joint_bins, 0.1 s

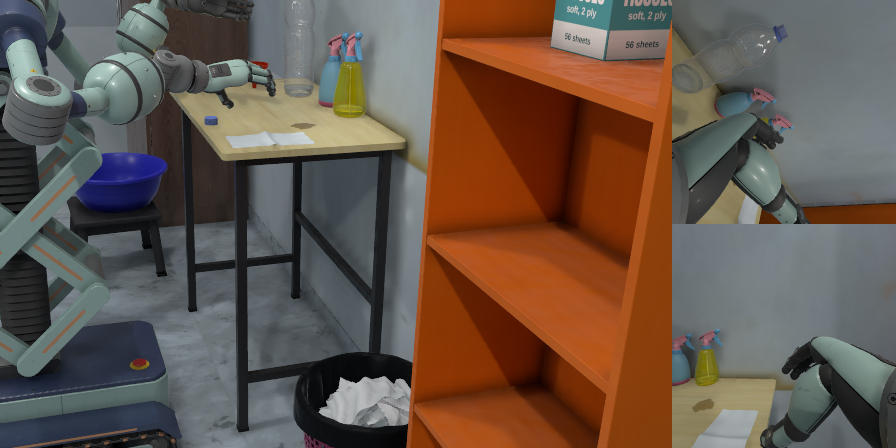R joints -1 69 -14 137 5 -37 98, 501 -242 901, 54 53 -66, 84 -26 48, 76, tips 15 1 124, 21 92 125, 4 93 125, -12 93 122. L joints 27 15 16 115 70 -78 81, 565 208 1049, 18 -98 13, -93 -12 35, 96, tips 15 12 123, 21 -106 124, 4 -106 125, -13 -107 122. Torso joints 299. Camera 83 -1925 1265, 33 88 -35, 94 -34 3

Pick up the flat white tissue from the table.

151 117 109 124 137 113 107 202 128 128 128 128 128 128 128 128 128 128 128 128 129 128 128 128 128 128 129 255 128 128 128 128 128 128 128 128 128 128 128 128 127
